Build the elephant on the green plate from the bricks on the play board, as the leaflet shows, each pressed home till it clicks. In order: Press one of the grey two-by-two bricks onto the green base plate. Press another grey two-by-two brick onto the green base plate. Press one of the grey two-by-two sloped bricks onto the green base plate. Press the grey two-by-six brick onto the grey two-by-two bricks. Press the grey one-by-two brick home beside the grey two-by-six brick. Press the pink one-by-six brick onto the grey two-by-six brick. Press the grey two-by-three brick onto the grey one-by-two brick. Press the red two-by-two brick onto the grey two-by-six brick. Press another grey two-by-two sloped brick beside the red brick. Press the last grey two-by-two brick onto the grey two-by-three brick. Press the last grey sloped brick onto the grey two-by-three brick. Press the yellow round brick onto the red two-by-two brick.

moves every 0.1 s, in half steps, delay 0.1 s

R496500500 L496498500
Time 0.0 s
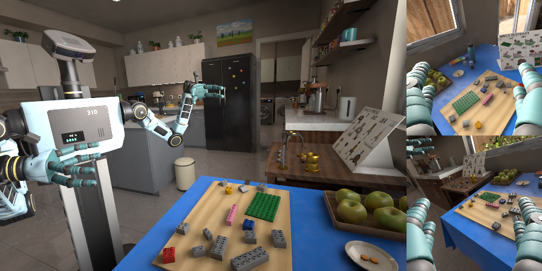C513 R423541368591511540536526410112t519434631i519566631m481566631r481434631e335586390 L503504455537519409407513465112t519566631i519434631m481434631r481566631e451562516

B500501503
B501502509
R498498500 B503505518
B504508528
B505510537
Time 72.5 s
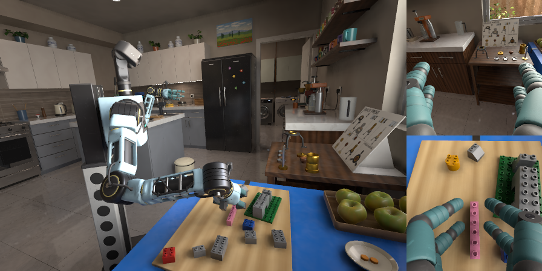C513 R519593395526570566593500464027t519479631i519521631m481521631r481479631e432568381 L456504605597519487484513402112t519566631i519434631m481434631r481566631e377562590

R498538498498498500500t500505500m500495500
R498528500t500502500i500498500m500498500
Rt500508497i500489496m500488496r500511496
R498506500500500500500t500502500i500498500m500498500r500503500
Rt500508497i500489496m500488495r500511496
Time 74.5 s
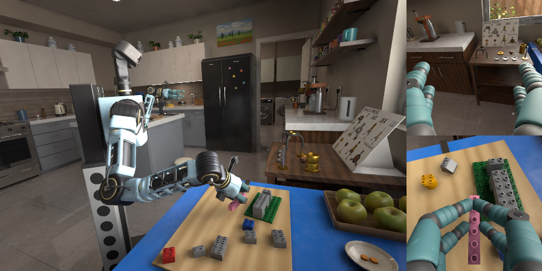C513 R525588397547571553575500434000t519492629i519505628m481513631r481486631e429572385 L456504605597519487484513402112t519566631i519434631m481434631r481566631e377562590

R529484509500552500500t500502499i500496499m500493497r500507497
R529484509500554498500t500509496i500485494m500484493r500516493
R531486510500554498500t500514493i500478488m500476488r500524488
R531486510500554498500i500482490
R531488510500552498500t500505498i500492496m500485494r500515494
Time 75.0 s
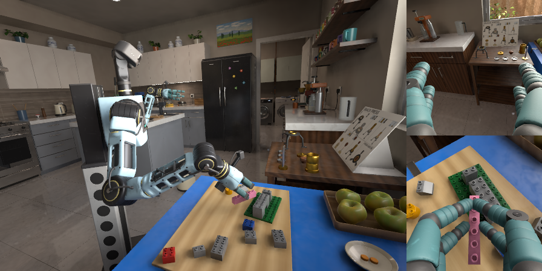C513 R532585398562571532546500411000t519493629i519504628m481513631r481487631e428575389 L456504605597519487484513402112t519566631i519434631m481434631r481566631e377562590

R531486508500552498500t500497501i500503501m500496498r500505498
R529488509500552498500i500504501m500496499r500504499
R529486509500552498500
R529488509502554498500t500501500i500498499m500491497r500509497
R531488508500554498500t500509496i500487493m500481491r500519491
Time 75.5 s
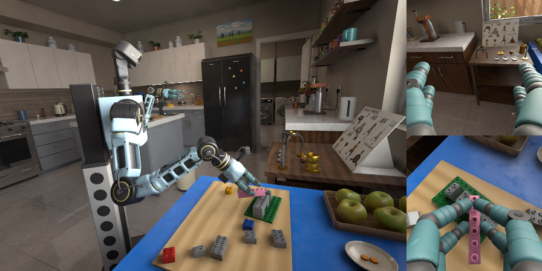C513 R539583400570571508512500401000t519490629i519507629m481514631r481486631e432578396 L456504605597519487484513402112t519566631i519434631m481434631r481566631e377562590

R531488510500554498500t500515492i500477486m500471484r500529484
R531490510500552500500m500471484
R531492510500552500500t500507496i500488493m500479490r500520490
R529494509500552500500t500501500i500498499m500489496r500511496
R527498509500548500500t500496502i500505502m500496499r500504499
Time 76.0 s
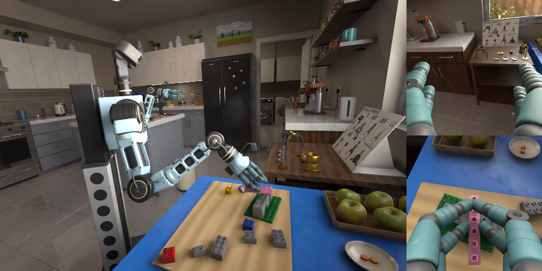C513 R545581401568571482475500403000t519493628i519503628m481513631r481487631e442580405 L456504605597519487484513402112t519566631i519434631m481434631r481566631e377562590

R523504507500542498500t500496502
R519516506498532498500t500497501
R513526505498522500500t500505497i500492496m500485493r500515493
R506522503500512500500t500513493i500481489m500475487r500525487
R502512500t500516492i500477486m500470483r500529483
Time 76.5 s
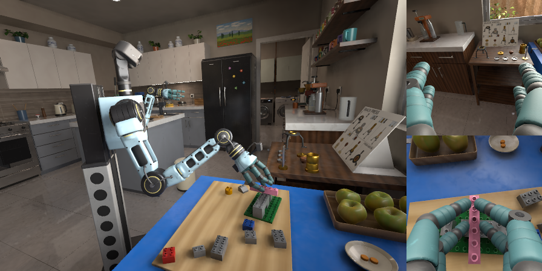C513 R550583402561571464450500414001t519490629i519507629m481514631r481486631e449580413 L456504605597519487484513402112t519566631i519434631m481434631r481566631e377562590

Rt500512494i500483489m500473485r500527485
R500502498t500505498i500492496m500482492r500518492
Rt500498501i500502501m500492497r500508497
Rt500495502i500506502m500496499r500504499
hold
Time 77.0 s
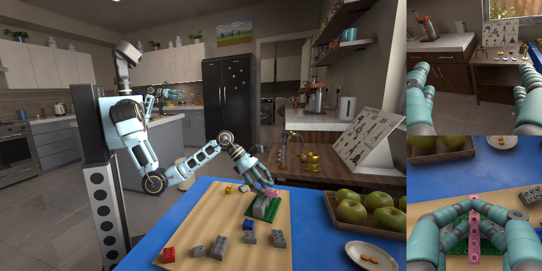C513 R550585402560571463448500415000t519492628i519504628m481513631r481487631e450580414 L456504605597519487484513402112t519566631i519434631m481434631r481566631e377562590

Rt500501500i500499499m500490496r500510496
R496502500500502500500t500512494i500484491m500476488r500524488
R494506503t500521488i500471480m500465477r500535477
R492510503500504500500t500519488i500473480m500463475r500537475
R494510501t500512493i500481487m500470482r500530482
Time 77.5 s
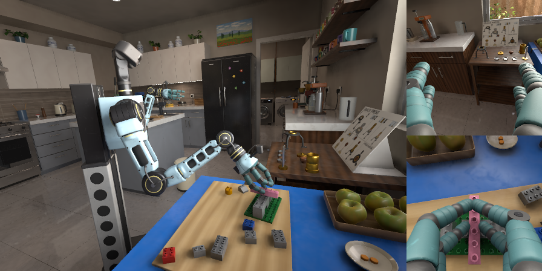C513 R550585403560571463447500415000t519493628i519503626m481513631r481487631e449580414 L456504605597519487484513402112t519566631i519434631m481434631r481566631e377562590

R496510500t500506497i500490494m500479489r500521489
R498510498t500499500i500499499m500488495r500512495
R500510498t500494503i500508503m500496499r500504499
R500512498
R500512498t500496502
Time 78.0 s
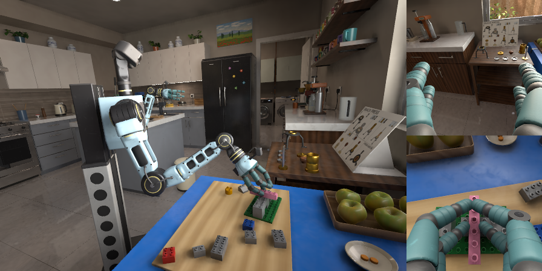C513 R550587403559571462446500416000t519490628i519505627m481513631r481486631e448581415 L456504605597519487484513402112t519566631i519434631m481434631r481566631e377562590

R500516496t500509496i500488494m500480491r500520491
R500514496t500521488i500471481m500466479r500534479
R500512496t500525484i500466473m500460470r500541470
Rt500518488i500475480m500463474r500537474
Rt500511493i500483488m500471482r500530482
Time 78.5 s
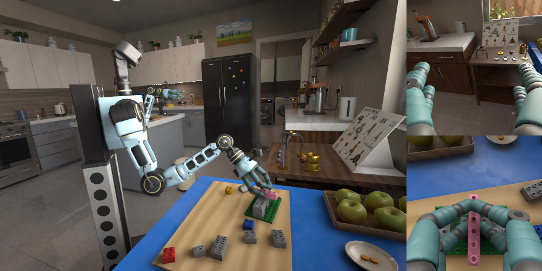C513 R550589403560571462446500416000t519493627i519502625m481512630r481487630e448581415 L456504605597518487484513402112t519566631i519434631m481434631r481566631e377562590

R500510498t500505497i500491495m500479489r500522489
Rt500499501i500501500m500488495r500513495
Rt500493503i500509504m500497499r500504499
Rm500496499
hold
Rt500510495i500486493m500478490r500522490
Rt500522488i500470480m500465478r500535478
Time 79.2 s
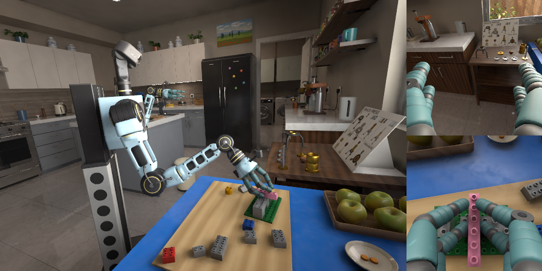C513 R550589403559571462446500416008t519486630i519510629m481514631r481486631e448581415 L456504605597519487484513402112t519566631i519434631m481434631r481566631e377562590

Rt500525485i500466474m500460471r500540471
R498498498t500518489i500475480m500462473r500538473
R498490498t500512494i500483488m500469482r500531481
R498486498t500506497i500491494m500477488r500523488e503496492
R498482498t500500501i500500499m500486494r500514494
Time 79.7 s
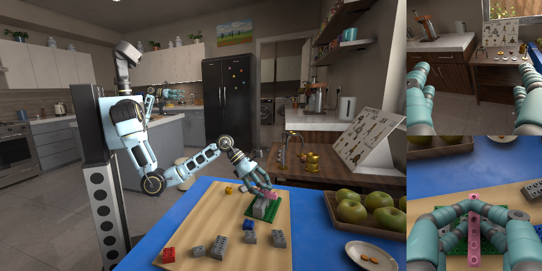C513 R550589403559571462446500416000t519492627i519502625m481513630r481487631e448581415 L456504605597519487484513402112t519566631i519434631m481434631r481566631e377562590

R498486498t500493504i500509504m500496499r500504499
Rt500493503i500509504
Rt500498500i500503501m500490496r500510496
Rt500513493i500483490m500474486r500526486
Rt500524486i500468476m500461473r500539473
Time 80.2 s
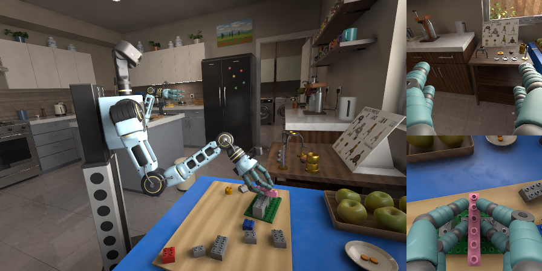C513 R550587403559571462446500416006t519487629i519509628m481514631r481486631e449580414 L456504605597519487484513402112t519566631i519434631m481434631r481566631e377562590

Rt500523486i500469476m500460470r500540470
Rt500515492i500479485m500466478r500535477
Rt500509496i500487493m500473485r500527485
Rt500502499i500496498m500482491r500519491
Rt500496502i500505502m500491496r500509496
Rt500493503i500510504m500496499r500504499
Ri500509504
Rt500504499i500495498m500485494r500515494
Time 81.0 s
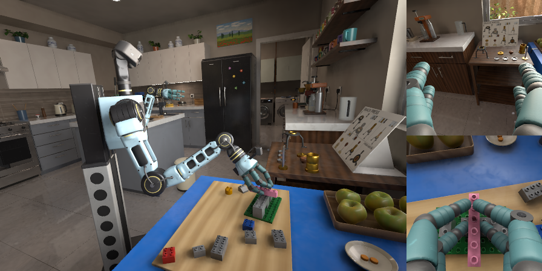C513 R550587403559571462446500416005t519487629i519508627m481514631r481486631e449580414 L456504605597519487484513402112t519566631i519434631m481434631r481566631e377562590

Rt500518491i500476485m500470482r500531482
Rt500526484i500465473m500459470r500541470
Rt500520487i500472478
Rt500513492i500481487m500467479r500533479
Rt500507497i500489494m500475487r500526486
Rt500501500i500498499m500484493r500517492
Rt500495502i500507503m500493497r500507497
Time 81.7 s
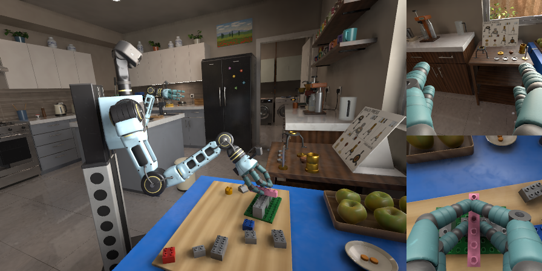C513 R550587403559571462446500416000t519492627i519502625m481513631r481487631e449580414 L456504605597519487484513402112t519566631i519434631m481434631r481566631e377562590

Rt500493503i500510504m500496499r500504499
hold
Rt500508496i500489494m500479490r500522490
Rt500522488i500471481m500465477r500536477
Rt500525485i500466475m500460470r500541470
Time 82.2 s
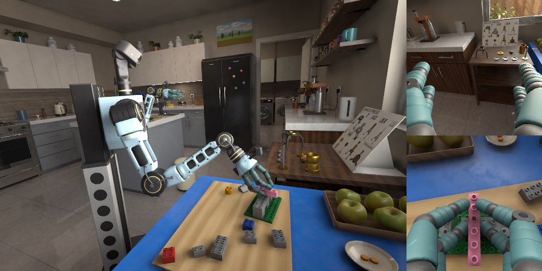C513 R550587403559571462446500416000t519491628i519505626m481513631r481487631e449580414 L456504605597519487484513402112t519566631i519434631m481434631r481566631e377562590

Rt500516490i500477483m500463474r500537474
Rt500510495i500485491m500471483r500529483
Rt500504498i500494496m500479489r500521489
Rt500498501i500503501m500488495r500512494
Rt500493504i500510505m500496499r500504499
Rt500493503r500504498
Rt500502500i500498500m500487495r500514495
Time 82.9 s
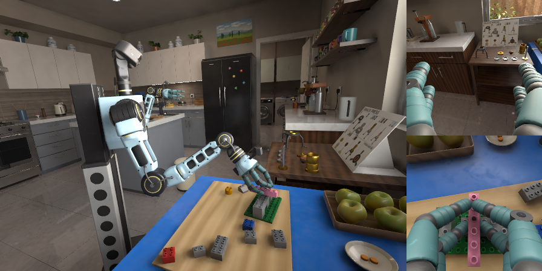C513 R550587403559571462446500416003t519488629i519507627m481514631r481486631e449580414 L456504605597519487484513402112t519566631i519434631m481434631r481566631e377562590

Rt500516492i500479487m500471484r500529484
Rt500527484i500465473m500459470r500541470
Rt500521486i500472477m500460470
Rt500514492i500481487m500467479r500533479
Rt500507496i500489493m500475486r500526486
Rt500501500i500498499m500483492r500517492
Rt500495502i500507503m500493497r500507497
Rt500493503i500510504m500496498r500504498
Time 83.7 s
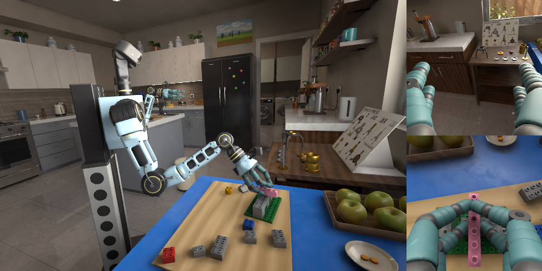C513 R550587403559571462446500416000t519491628i519503625m481513631r481487631e449580414 L456504605597519487484513402112t519566631i519434631m481434631r481566631e377562590

hold
Rt500509496i500489494m500478490r500522490
Rt500522488i500471481m500465478r500536478
Rt500525485i500466475m500460471r500540471
Rt500518488i500474480
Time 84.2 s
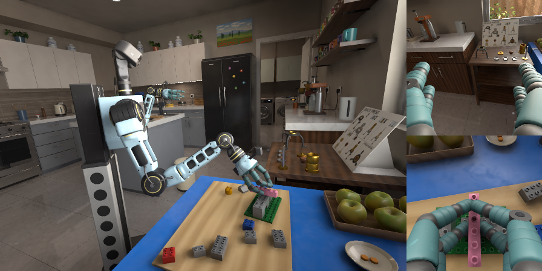C513 R550587403559571462446500416000t519493627i519502624m481513631r481488630e449580414 L456504605597519487484513402112t519566631i519434631m481434631r481566631e377562590

Rt500513493i500483488m500468480r500532480
Rt500507497i500491494m500475487r500524487
Rt500501500i500499500m500484493r500516493
Rt500494503i500508504m500494498r500506498
Rt500492503i500510505m500496499r500504499
Rt500494502i500509503
Rt500506497i500493496m500483492r500517492
Rt500520490i500474484m500468481r500532481
Rt500526484i500465474m500459470r500541470
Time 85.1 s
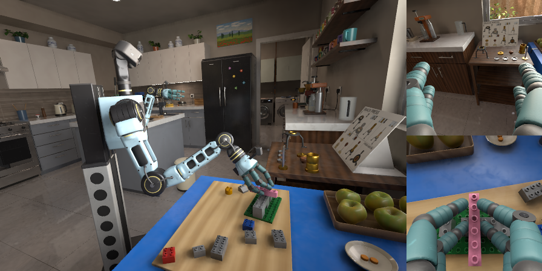C513 R550587403559571462446500416008t519486630i519510628m481514631r481486631e449580414 L456504605597519487484513402112t519566631i519434631m481434631r481566631e377562590

Rt500518488i500474480m500461472r500539472
Rt500512493i500483488m500468480r500531480
Rt500506498i500491495m500476488r500523488
Rt500500501i500499500m500485494r500515494
Rt500493503i500509504m500495498r500505498
Rt500493503i500510505m500496499r500504499
Rt500497501i500505502m500492497r500508497
Rt500512494i500485491m500475487r500525487
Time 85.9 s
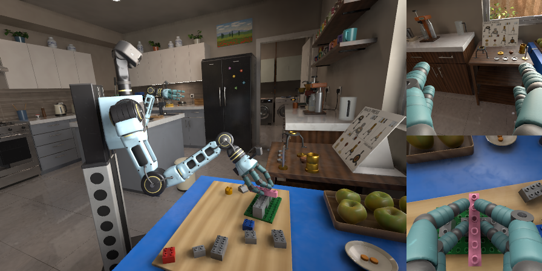C513 R550587403559571462446500416007t519486630i519509628m481514631r481486631e449580414 L456504605597519487484513402112t519566631i519434631m481434631r481566631e377562590

Rt500524486i500469477m500462474r500538474
Rt500524485i500468475m500459470r500540470
Rt500515491i500479485m500464476r500535476
Rt500509495i500487492m500472484r500528484
Rt500503499i500496498m500480491r500519491
Rt500497502i500504503m500490496r500510496
Rt500493504i500510505m500496499r500504499
hold
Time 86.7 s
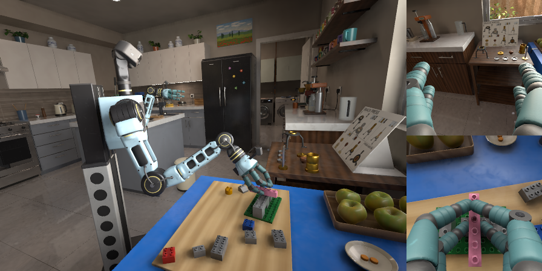C513 R550587403559571462446500416000t519491628i519503625m481513631r481487631e449580414 L456504605597519487484513402112t519566631i519434631m481434631r481566631e377562590

Rt500504498i500495497m500483492r500517492
Rt500519490i500476484m500468481r500532481
Rt500526484i500466474m500459470r500541470
R498502498t500518489i500475481m500462473r500538473
R498506498t500512493i500484489m500469481r500531481
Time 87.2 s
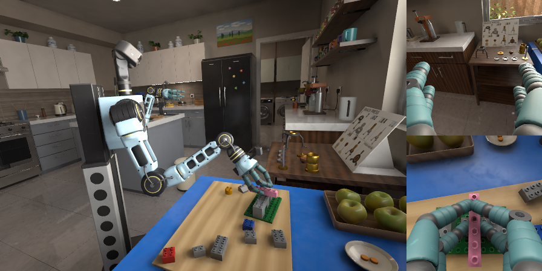C513 R550587403559571462446500416000t519493627i519502624m481513631r481488631e449580414 L456504605597519487484513402112t519566631i519434631m481434631r481566631e377562590

R498510498t500505497i500492495m500477488r500523488
R498510498t500499501i500501501m500486494r500514494
R500510498t500493504i500510505m500496499r500504499
R500508498t500493503i500510505
R500506498t500498500i500503501m500490496r500510496
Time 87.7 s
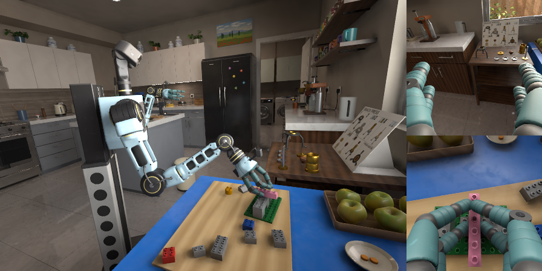C513 R550589403559571462446500416000t519490629i519504625m481514631r481487631e448581414 L456504605597519487484513402112t519566631i519434631m481434631r481566631e377562590

R498504498t500513493i500483490m500473486r500526486
R498504498t500525485i500468476m500461473r500539473
Rt500523486i500469476m500460470r500540470
Rt500515492i500479486m500465477r500535477
Rt500509496i500488493m500473485r500527485
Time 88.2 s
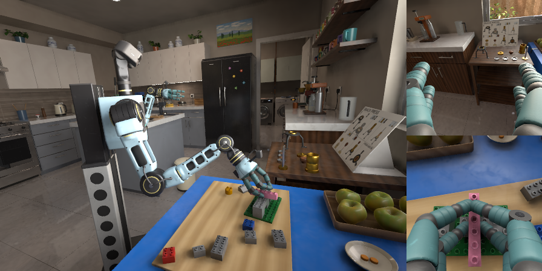C513 R550590403559571462446500416000t519492627i519502624m481513631r481488631e447581414 L456504605597519487484513402112t519566631i519434631m481434631r481566631e377562590

Rt500502499i500496498m500481491r500518491
Rt500496502i500505502m500491496r500509496
Rt500493504i500510505m500496499r500504499
Rt500494503i500509504
Rt500502499i500499500m500488495r500512495
Rt500516492i500479488m500472485r500527485
Rt500526485i500466475m500460472r500540472
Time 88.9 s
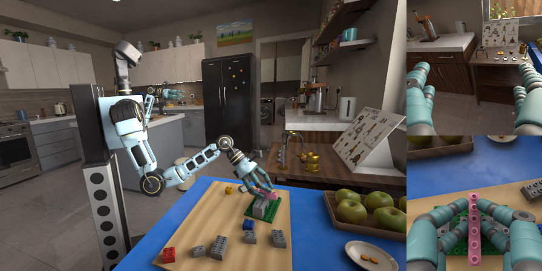C513 R550590403559571462446500416008t519486630i519510628m481514631r481486631e447581414 L456504605597519487484513402112t519566631i519434631m481434631r481566631e377562590

Rt500521487m500460471r500540471
Rt500517490i500477482m500463474r500537474
R498500500t500503497i500494495m500479488r500521488
R498498500t500484503i500518504m500502498r500498498
Rt500476504i500529506m500513500r500487500
R500498498m500515501r500485501
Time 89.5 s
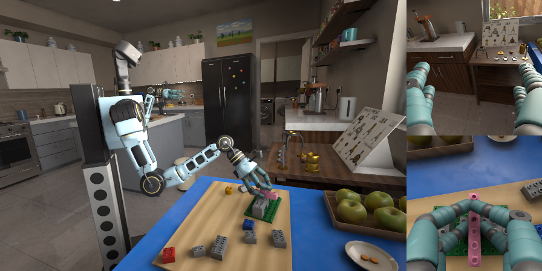C513 R550590403559571462446500416000t519490627i519504624m481513630r481487630e447581414 L456504605597519487484513402112t519566631i519434631m481434631r481566631e377562590

Rt500489502i500517503m500514501r500486501
Rt500498501i500506502m500506501r500494501
Rt500502500m500501500r500499500
Ri500499500
Rt500502500i500498500m500499500r500501500
hold
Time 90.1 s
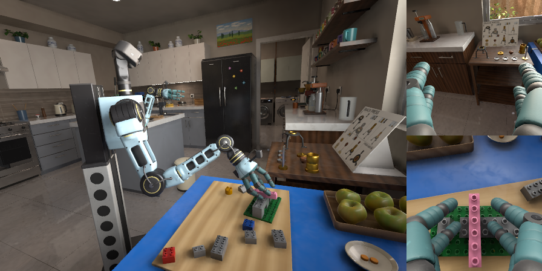C513 R550590403559571462446500416041t519471631i519529631m481527631r481473631e448581415 L456504605597519487484513402112t519566631i519434631m481434631r481566631e377562590

R498490498t500501500i500498500m500497500r500503500
R498474498t500509497i500486496m500485496r500515496
R498460498t500505500i500496500m500495500r500504500
R498458498i500497501m500496501r500504501
R498464498t500502501i500499502m500499502r500501502
R498476498t500504500i500497501m500497501r500503501
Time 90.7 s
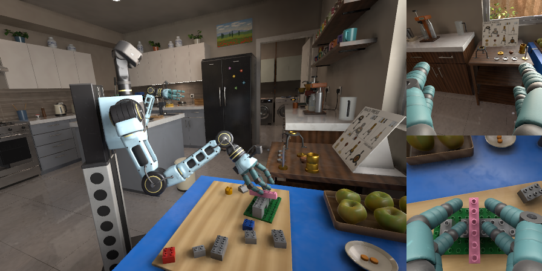C513 R550585403559571462446500416028t519477631i519522630m481519630r481480630e449580415 L456504605597519487484513402112t519566631i519434631m481434631r481566631e377562590

R498486498t500505500i500495500m500495500r500505500
Rt500505500i500495500m500495500r500505500
Rt500505500i500495500m500495500r500505500
Rt500505500i500495500m500495500r500505500
R500502498t500505500i500495500m500495500r500505500
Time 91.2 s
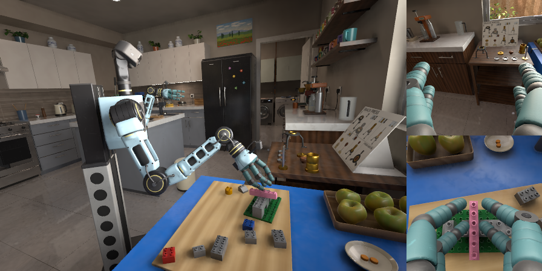C513 R550582403559571462446500416017t519484631i519517631m481514631r481486631e451580415 L456504605597519487484513402112t519566631i519434631m481434631r481566631e377562590

R500504498t500505500i500495500m500495500r500505500
R498506498t500505500i500495500m500495500r500505500
R498506498t500505500i500495500m500495500r500505500
R498506498t500505500i500495500m500496500r500505500
R498506498t500505500i500495500
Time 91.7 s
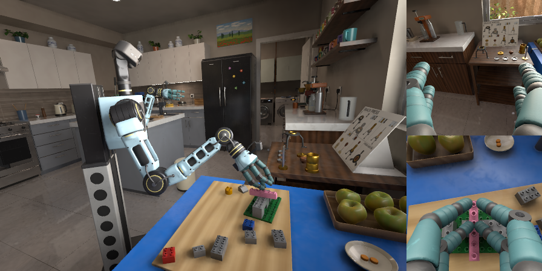C513 R550582403559571462446500416002t519491631i519510631m481507631r481492631e450580415 L456504605597519487484513402112t519566631i519434631m481434631r481566631e377562590

R498506498t500504498i500493497m500491496r500508496
R498508498t500514492i500478487m500476486r500524486
R500512498t500511494i500482491m500480490r500519490
R502512498t500504498i500493497m500491496r500509496
R502514498t500502500i500496499m500494498r500505498
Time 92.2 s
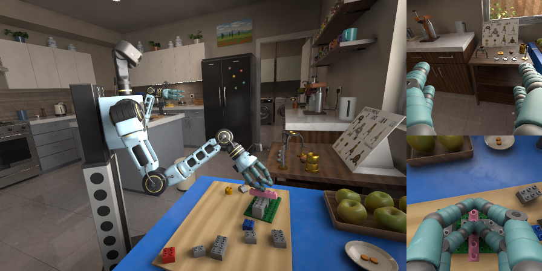C513 R549584403559571462446500416000t519495630i519506630m481505631r481495631e450580415 L456504605597519487484513402112t519566631i519434631m481434631r481566631e377562590

R500514498t500501499i500496498m500495497
R500518498t500502499i500496498
R500518498t500502499r500505497
R502520496m500495498
Rm500495498r500504498
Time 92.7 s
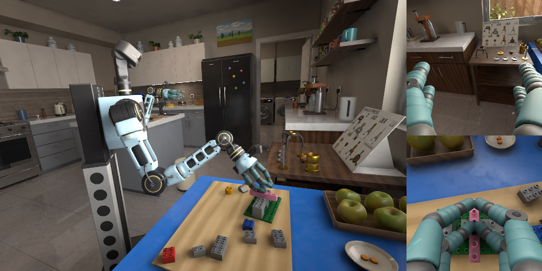C513 R550585403560570462446500416000t519494630i519507631m481506631r481494631e449580415 L456504606597518487484513402112t519566631i519434631m481434631r481566631e377562590

hold
hold
R502506498m500496498e501500492
R502492496t500502499i500497498r500504498
R500476486500504502500t500495500i500504500m500504500r500496500
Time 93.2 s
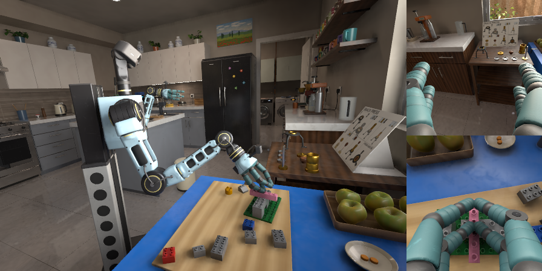C513 R550585403560571462446500416000t519494631i519507631m481506630r481494630e449580415 L456504605597518487484513402112t519566631i519434631m481434631r481566631e377562590

R499464474500510500500t500484501i500516501m500517501r500483501
R496466462500524500500t500477501i500523501m500525501r500475501
R494480450502536502500t500481500i500520500
R496496444502544502500
R495506440502548502500
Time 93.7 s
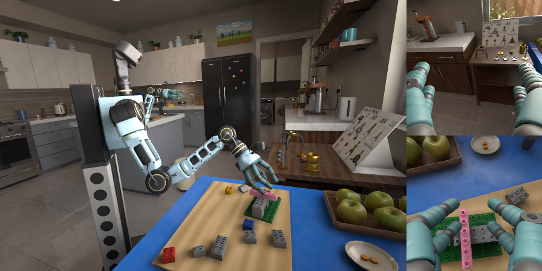C513 R550581396553572455435500424039t519472631i519527631m481528632r481472632e453579415 L456504605597519487484513402112t519566631i519434631m481434631r481566631e377562590

R495512440502550502500m500501500r500499500
R495512438502552502500e537480504
R495512438502552502500
R493512438502552502500
R493514440504550502500t500501500
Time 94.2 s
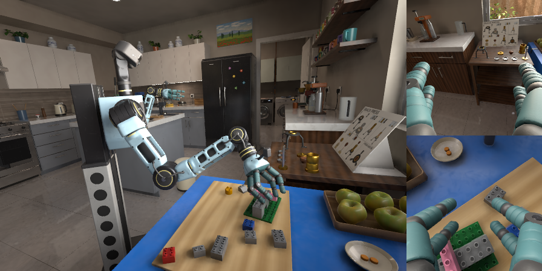C513 R549583384534573441413500450045t519470631i519530631m481531632r481469632e460575416 L456504605597519487484513402112t519566631i519434631m481434631r481566631e377562590

R493514440504550502500i500499500m500499499r500501499
R493514440504550502500
R493514440502550502500
R493516440502550500500
R493518442504550500500e549454502
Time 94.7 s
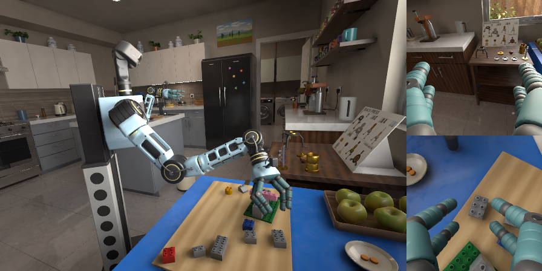C513 R547586371510575435401500484043t519470631i519530631m481530631r481470631e468569416 L456504605597519487484513402112t519566631i519434631m481434631r481566631e377562590

R494518448504546500500e547454503
R495520456504540500500e540454497
R496524466502530500500
R495528476502522500500
R496522486
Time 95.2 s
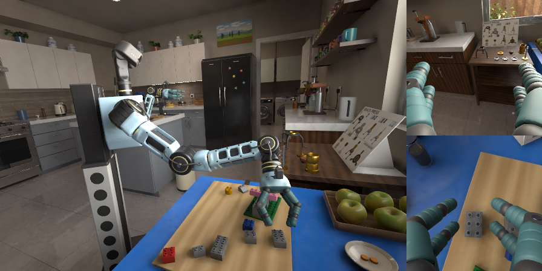C513 R546591362492576436401499512043t519470631i519530631m481530631r481470631e477560416 L456504605597519487484513402112t519566631i519434631m481434631r481566631e377562590

R497512494500506498500
hold
hold
hold
hold
R500514500
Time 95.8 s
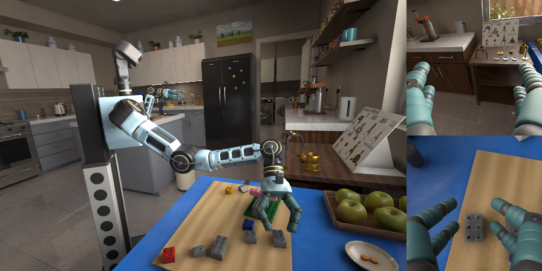C513 R546593361490576436401500516043t519470631i519530631m481530631r481470631e478559415 L456504605597519487484513402112t519566631i519434631m481434631r481566631e377562590

R500530500t500505500i500495500m500496500r500504500
R500538500
R500538500t500505500i500495500m500496500r500504500
R498526500t500505500i500495500m500496500r500504500
Rt500504500i500495500m500496500r500504500
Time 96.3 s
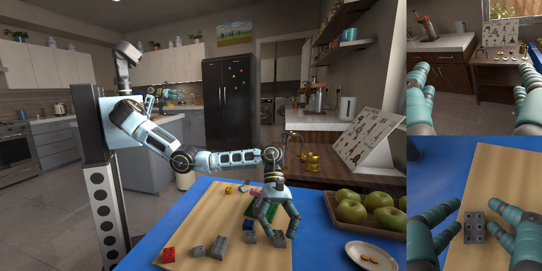C513 R546599361489576436401500517033t519475631i519525631m481526631r481474631e478559415 L456504605597519487484513402112t519566631i519434631m481434631r481566631e377562590

Rt500503500m500496500r500504500
Rt500500501i500499500m500499500r500501500
Rt500506498i500491497m500491498r500509498
Rt500513495i500481493m500481494r500519494
Rt500517493i500476490m500475490r500525490
Rt500495502i500506503m500499501r500501501
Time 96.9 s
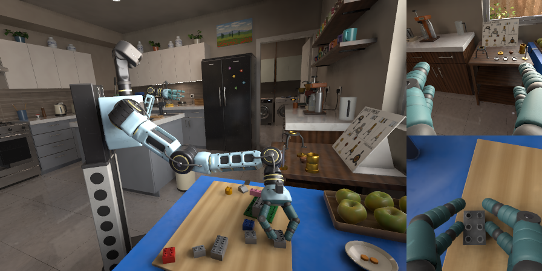C513 R546600361490576436401500516014t519484629i519515629m481522630r481478631e478559415 L456504605597519487484513402112t519566631i519434631m481434631r481566631e377562590

R498494500i500514505
R500470502t500489504
R501444506500498500500r500503500
R501438512500486500500m500497500
R502446516500470500500t500501500i500499500m500496499r500504499
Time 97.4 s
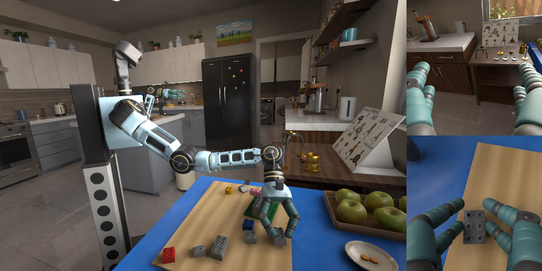C513 R547596362490577436401500516023t519480631i519519631m481523632r481477632e478559416 L456504605597519487484513402112t519566631i519434631m481434631r481566631e377562590

R500460520500458502500t500505499i500493498m500490497r500509497
R503470522500452500500t500510497i500485495m500483494r500517494
R503476524500450500500t500513495i500480492m500477491r500523491
R503480528498448500500t500497501i500505502m500497500r500503500
R503484530498448500500m500497500
